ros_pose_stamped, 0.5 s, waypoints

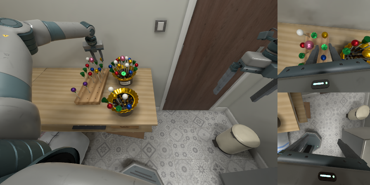R 504 -281 326, 0 0 -100, 0 -100 0, 128. L 776 553 194, 28 16 -95, 50 -87 0, 44. Base. Camera 131 22 644, 64 19 -75, 28 -96 0
right_pose: {position: {x: 0.5036, y: -0.2806, z: 0.3261}, orientation: {x: -1.000, y: 0.000, z: -0.001, w: 0.001}}
right_gripper: {position: 0.1280}
left_pose: {position: {x: 0.7763, y: 0.5531, z: 0.1942}, orientation: {x: -0.953, y: -0.255, z: -0.159, w: 0.043}}
left_gripper: {position: 0.0435}
base: {forward: 0.0000, left: 0.0000, turn_left: 0.000}

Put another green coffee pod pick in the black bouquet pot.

right_pose: {position: {x: 0.5038, y: -0.2805, z: 0.3261}, orientation: {x: -1.000, y: 0.000, z: -0.002, w: 0.002}}
left_pose: {position: {x: 0.7766, y: 0.5534, z: 0.1427}, orientation: {x: -0.953, y: -0.255, z: -0.161, w: 0.042}}
base: {forward: 0.0001, left: -0.0001, turn_left: 0.000}
